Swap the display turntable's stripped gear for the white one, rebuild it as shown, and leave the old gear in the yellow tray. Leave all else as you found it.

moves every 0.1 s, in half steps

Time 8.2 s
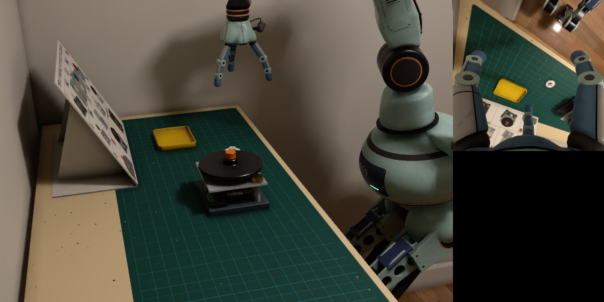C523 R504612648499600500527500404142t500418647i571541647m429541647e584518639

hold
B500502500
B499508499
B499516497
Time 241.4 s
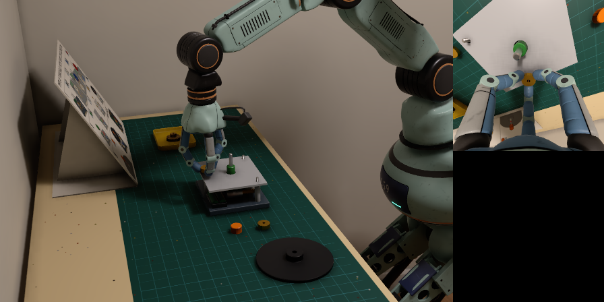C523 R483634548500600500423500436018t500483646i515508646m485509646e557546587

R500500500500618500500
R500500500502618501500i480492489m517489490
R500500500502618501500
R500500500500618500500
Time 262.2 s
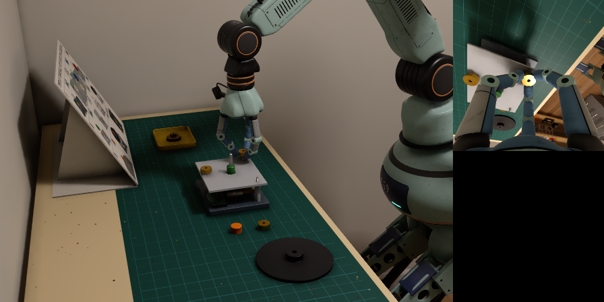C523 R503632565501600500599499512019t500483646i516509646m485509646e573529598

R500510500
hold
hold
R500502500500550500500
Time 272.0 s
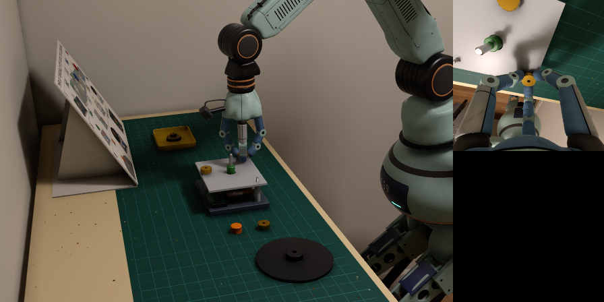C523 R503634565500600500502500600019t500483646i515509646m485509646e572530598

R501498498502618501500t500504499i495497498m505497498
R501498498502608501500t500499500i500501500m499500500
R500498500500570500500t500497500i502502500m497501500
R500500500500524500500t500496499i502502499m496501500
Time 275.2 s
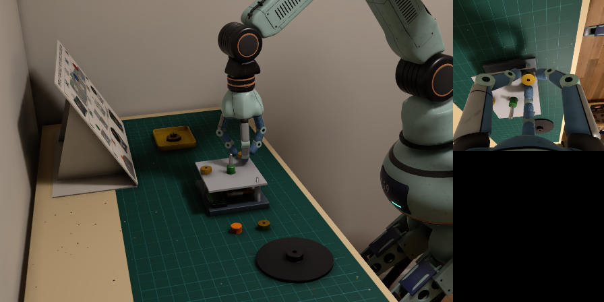C523 R503633565500600500595500468029t500478646i519511646m480511647e573529598

R500502500498392499500t500504500i497498500m504497500
R500500500500432500500t500504500i497498500m505498500
R500500500499474502500t500499500i501500500m502499500
Rt500505498i493496497m507496496
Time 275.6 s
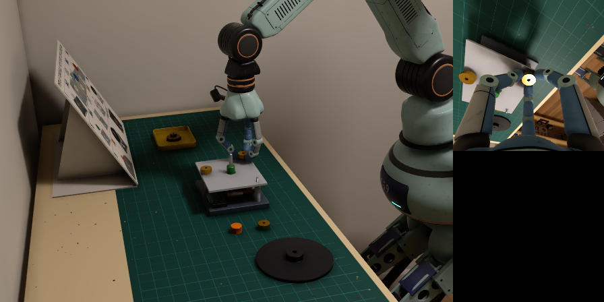C523 R503633565500600500598500520023t500481647i517510647m484509647e573529598

Rt500510495i486492492m514493492
hold
Ri487493494
R500500500500528500500i487493494
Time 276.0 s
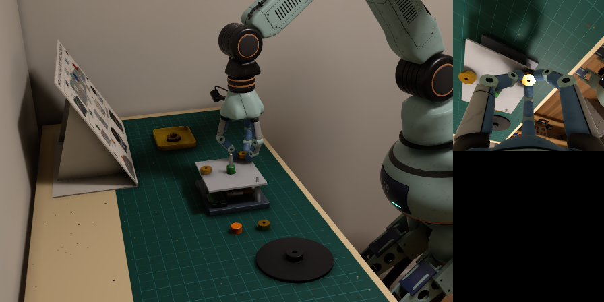C523 R503633565500600500599500517020t500482646i516509646m485509646e573529598

R500498500500574500500t500509496m513493493
R500498500503606500500i487493493
R500500500503616500500t500510495i485492492m514492492
R500500500500620500500t500512495i484491491m516491491
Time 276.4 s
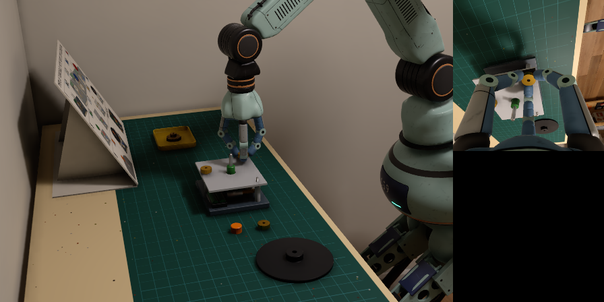C523 R503633565500600500582500443019t500482646i516509646m485508646e572530598

R500498500500618500500t500513494i482490490m517490490
R500498500502618501500
R501500498502616501500
R503498500500618500500
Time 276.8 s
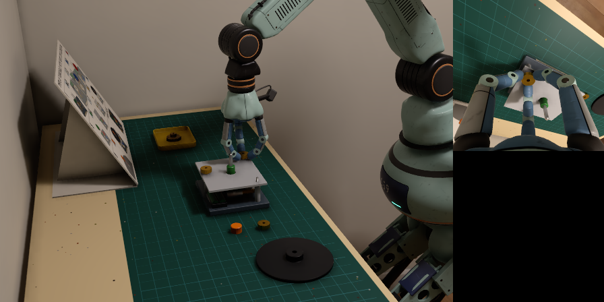C523 R503633565500600500507500400019t500482646i515508646m485507646e572530598

R500498500500620500500
R500500500500616500500
R501498498500616500500
R501498498500620500500
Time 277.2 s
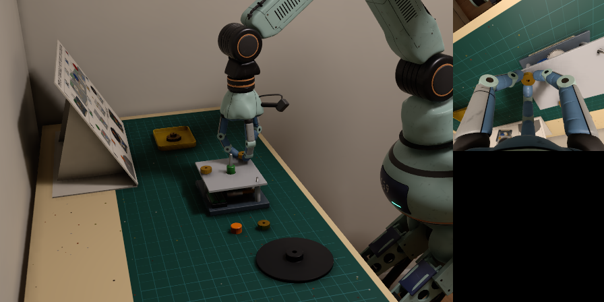C523 R503633565500600500427500432019t500482646i515509646m485507646e572530598

R501500498502618501500
R501498498502618501500
R501498498500618500500
R501500498500620500500i485490490m519492489
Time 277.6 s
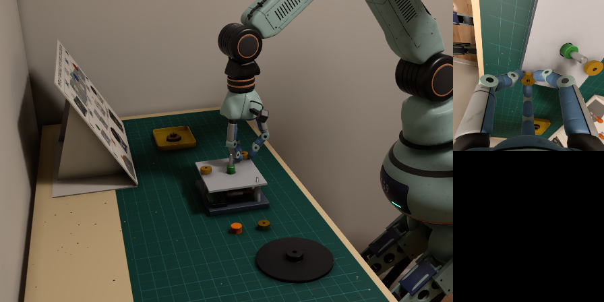C523 R503634566500600500401500515019t500482646i515509646m484508646e572530598

R501498498500618500500
R501498498500616500500
R501498498502620501500
R500498497502616501500
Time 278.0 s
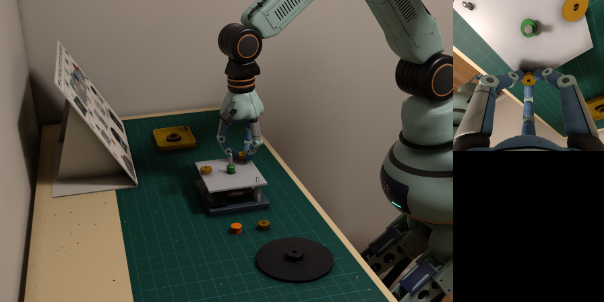C523 R504634566500600500448500586019t500483646i516509646m485509646e572530598

R500498497502620501500
R498498499502620501500
R498498499500620503500i483490490m517489490
R500498500500616503500t500506497i491495495m509494495
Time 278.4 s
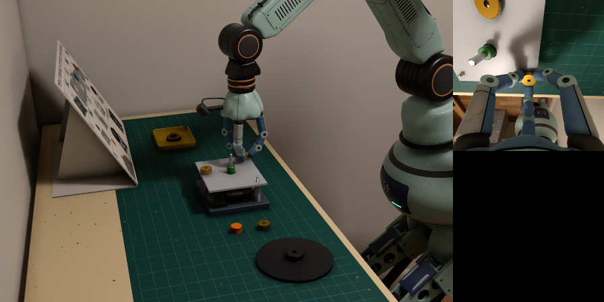C523 R504634565500600500535500594019t500483646i516509646m485509646e572530598

R500498500500618500500t500499500i499500500m501500500
R498498499500590500500t500498500i502501500m498502500
R500500500500544500500t500496500i503502500m497502500
R500500500
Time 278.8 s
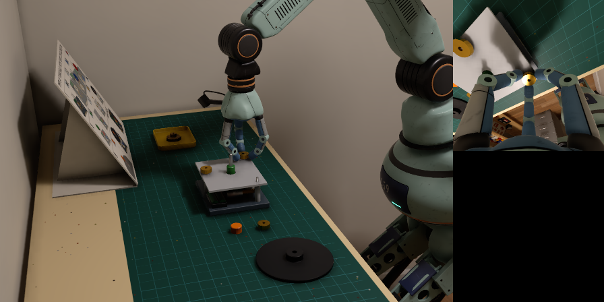C523 R504633565500600500578500563026t500479646i519510646m483511646e572529598

Rm498501500
Rt500499500m497501500
Rt500498500i501501500
hold
R500502500t500499501i501501501
Rt500499501
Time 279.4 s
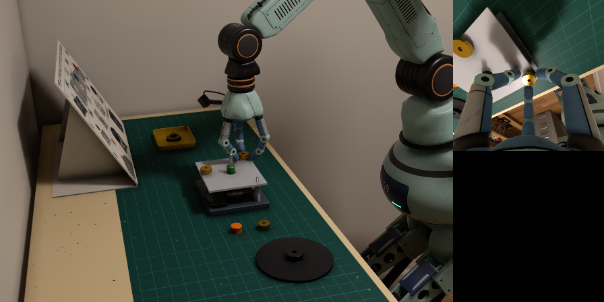C523 R503634565500600500577500563031t500476646i520512646m480512646e572530598

Rm499500500
hold
hold
R500500500500450500500
R500498500500402500500
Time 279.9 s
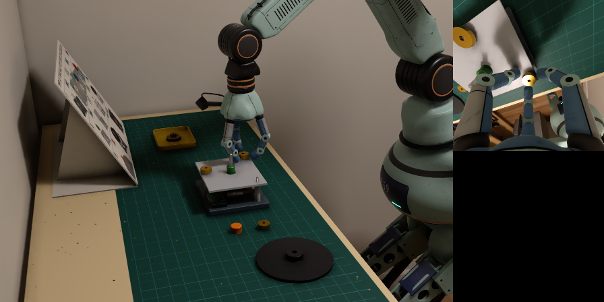C523 R503634565500600500559500581032t500476647i521512647m479512646e572530598

R500498500500386500500
R500500500498382499500
R502500501498382499500
R500500500500382500500
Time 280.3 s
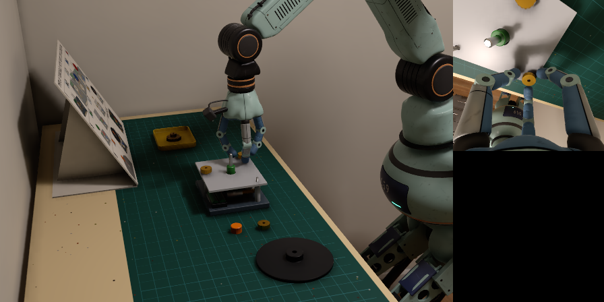C523 R504633565500600500474500597032t500476647i521512647m479512646e572530598

R500500500500382500500
R500500500498384499500
R500500500498382499500
R500500500498384499500
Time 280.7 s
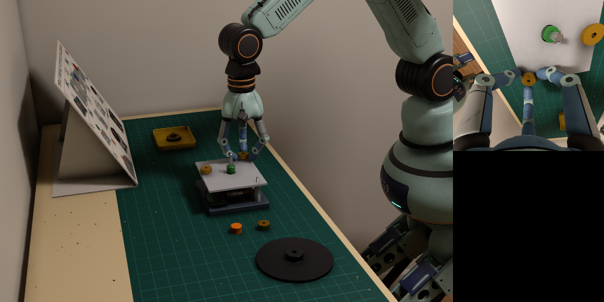C523 R504633565500600500409500541032t500476647i521512647m479512646e573529598

R500500500498380499500
R500500500500382500500
R500500500500384500500
R500500500498382499500
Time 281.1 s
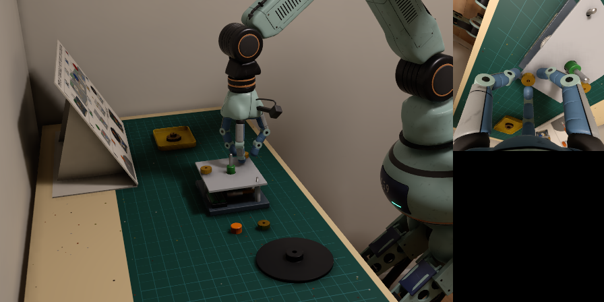C523 R504633565500600500411500454032t500476647i521512647m479512646e573529598

R500500500498384499500
R500500500500384500500
R500500500500382500500
R500500500500380500500
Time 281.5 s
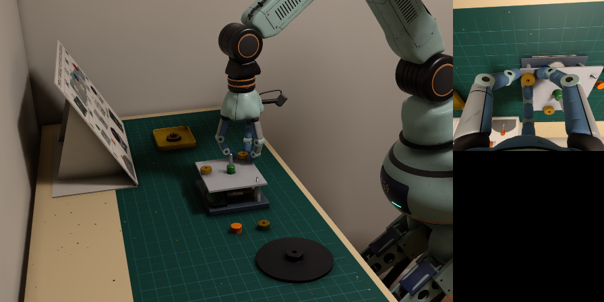C523 R504633565500600500479500402032t500476647i521512647m479512646e573529598

R500500500500382500500
R500500500498384499500
R500500500498384499500
R500500500500382500500
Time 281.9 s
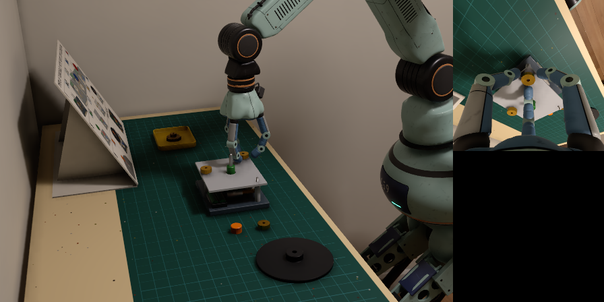C523 R503633565500600500562500422032t500476647i521512647m479512646e572530598

R500500500500380500500
R500500500500382500500t500506500i495497500m504498500
R500502500500384500500
R500502500498390499500t500506500i495497500
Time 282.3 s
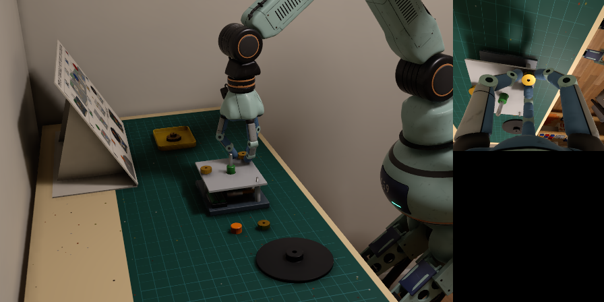C523 R504634565500600500600500499024t500481647i517510647m482510646e572530598

R500500500498432499500t500506500i495497500m504498501
R500500500500474500500t500500499i499499499m504498500
Rt500500499m502499500
Rt500508496i491494495m507496496
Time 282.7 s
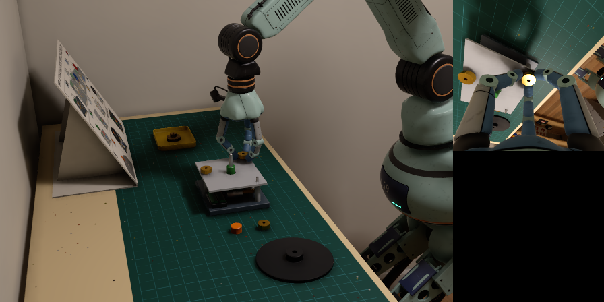C523 R504634565500600500598500520023t500480647i517510647m484509647e572530598

R500500500500510500500t500514495i485491493m512493493
R500500500500550500500t500514495i484490492m512493493
R500500500500594500500
R500500500502614501500t500513494i484491491m512492493
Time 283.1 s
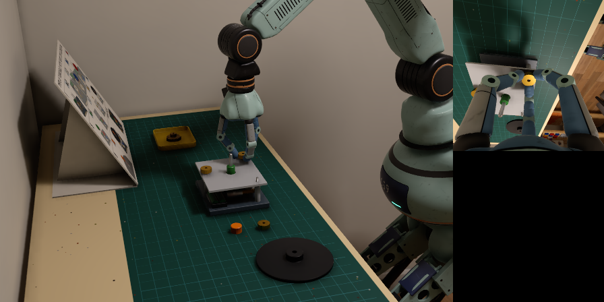C523 R503634565500600500599500484019t500483647i516509647m486510646e572530598

R503500500502618501500t500514493i482490490m513490492
R503500500500620500500t500516492i480490488m515489490
R501500498500618500500i479490489m516488490
R501500498500616500500i480490489
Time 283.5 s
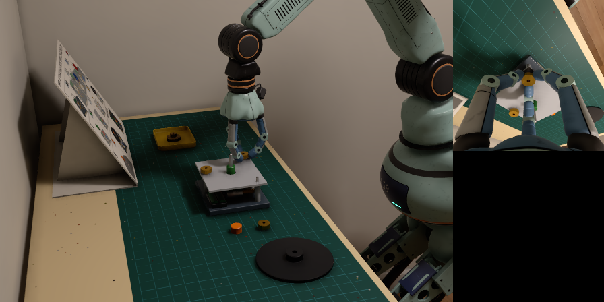C523 R503634566500600500539500408019t500483647i515508646m485509646e572530598

R501498498500618500500
R500500500500618500500
R500500500500620500500
R501498498500620500500
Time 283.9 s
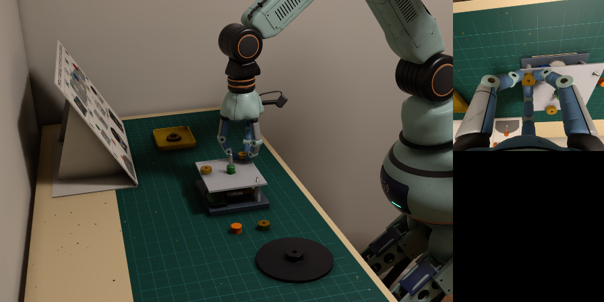C523 R503634566500600500453500412019t500483647i515509646m485509646e572529598

R501500498502618501500
R501500498502616501500
R500500500500620500500
R500500500500620500500
